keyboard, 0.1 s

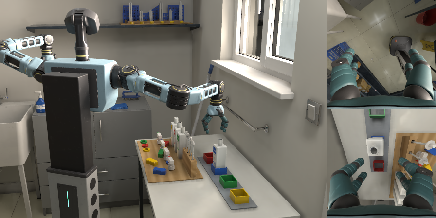R 260 606 1694, 1 100 -1, -98 1 -18, 72, tips 19 -44 130, 19 44 131, -19 43 131, -19 -43 131. L -688 404 2080, 0 100 0, 95 0 -31, 112, tips 19 66 131, 19 -66 131, -19 -66 131, -19 66 131. Base. Camera 840, 0 28 96, 100 0 0

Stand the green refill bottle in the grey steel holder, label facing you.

R> a17 r1 w18
